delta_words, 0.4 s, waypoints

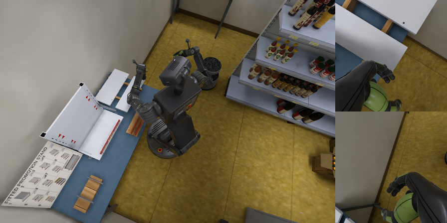R 158 1141 1090, -84 50 -19, 12 53 84, 36, tips 15 21 124, 24 73 125, 7 72 125, -10 40 66, -22 39 59. L -130 1257 952, 40 67 63, 55 -72 41, 46, tips 15 -16 125, 24 -77 126, 6 -77 125, -10 -41 66, -22 -40 59. Base. Camera 1394, 7 91 40, 100 -8 0

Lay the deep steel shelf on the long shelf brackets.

R right 1 tipaway 0 close 1t500500500i500500500m500500500r500500501l500500500 L right 1t500500500i500500500r500500500l500500499 B534525633
